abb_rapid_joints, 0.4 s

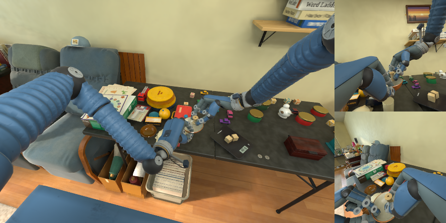R joints 112 -3 0 78 -98 50 98, 722 -17 186, -36 53 -77, 84 55 -2, 11, tips 27 49 197, 29 99 200, 11 73 101, -19 69 90. L joints 85 23 43 118 -22 86 -22, 642 9 156, 57 -47 -67, -81 -18 -56, 0, tips 28 -63 197, 31 -87 200, 11 -72 101, -19 -69 90. Torso joints 322. Camera 105 20 764, 74 16 -66, 21 -98 0
T_ROB_R: MoveAbsJ [111.5,-3.3,-0.4,78.2,-98.5,49.8,97.5], vmax, fine, tool0;
T_ROB_R: g_MoveTo 10.6;
T_ROB_R: Set_thumb [27.1,49.4,197.4];
T_ROB_R: Set_index [28.6,99.2,200.1];
T_ROB_R: Set_middle [11.3,72.5,100.6];
T_ROB_R: Set_ring [-19.2,69.2,90.1];
T_ROB_L: MoveAbsJ [85.1,22.6,43.3,118.1,-21.9,86.0,-22.1], vmax, fine, tool0;
T_ROB_L: g_MoveTo 0.0;
T_ROB_L: Set_thumb [27.7,-63.4,197.4];
T_ROB_L: Set_index [31.2,-86.7,199.8];
T_ROB_L: Set_middle [10.9,-71.9,100.9];
T_ROB_L: Set_ring [-18.6,-68.7,89.8];
Set_torso [322.1];

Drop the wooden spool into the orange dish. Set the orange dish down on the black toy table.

T_ROB_R: MoveAbsJ [109.7,-2.9,0.8,78.8,-96.1,48.1,94.1], vmax, fine, tool0;
T_ROB_R: g_MoveTo 0.0;
T_ROB_R: Set_thumb [28.9,69.3,191.4];
T_ROB_R: Set_index [31.7,78.3,192.8];
T_ROB_R: Set_middle [11.2,72.6,100.7];
T_ROB_R: Set_ring [-19.2,68.8,90.2];
T_ROB_L: MoveAbsJ [85.1,22.4,43.2,118.0,-21.8,85.9,-22.3], vmax, fine, tool0;
T_ROB_L: Set_thumb [32.0,-82.0,191.0];
T_ROB_L: Set_index [34.1,-66.5,191.9];
T_ROB_L: Set_middle [10.8,-71.5,101.4];
T_ROB_L: Set_ring [-18.6,-68.7,89.7];
